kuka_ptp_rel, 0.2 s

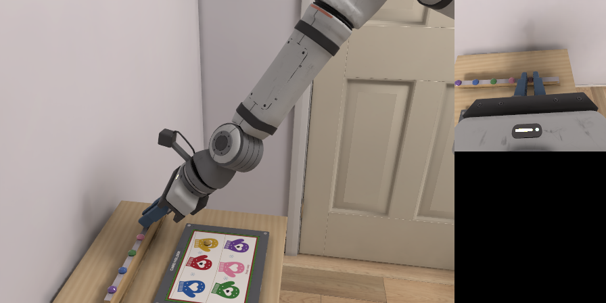R joints -13 59 84 66 -18 131, 818 116 51, 72 -12 -69, -17 -99 0, 12. Torso joints 536. Camera 683 790 548, -1 -88 -48, -100 2 -1

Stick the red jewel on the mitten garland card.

PTP_REL {A1 -0.24, A2 -0.76, A3 0.67, A4 0.53, A5 -0.11, A6 -0.36}
GRIP(0.3)
